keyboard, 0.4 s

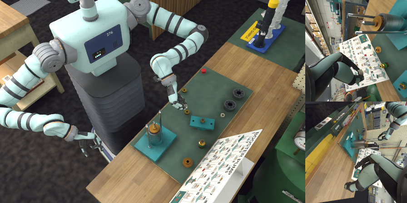R -296 980 472, 24 82 -52, 91 0 41, 32, tips 13 8 105, 13 70 106, 5 37 62. L 85 907 641, 67 74 -10, 15 0 99, 6, tips 13 -26 104, 13 -52 105, 6 -37 53. Base. Camera 1144, -4 80 59, 100 5 0

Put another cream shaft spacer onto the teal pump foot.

R> x1 L> a85 r24 s34 e14 x6 thumb 1 -3 -1 index 0 2 -1 middle 0 0 1
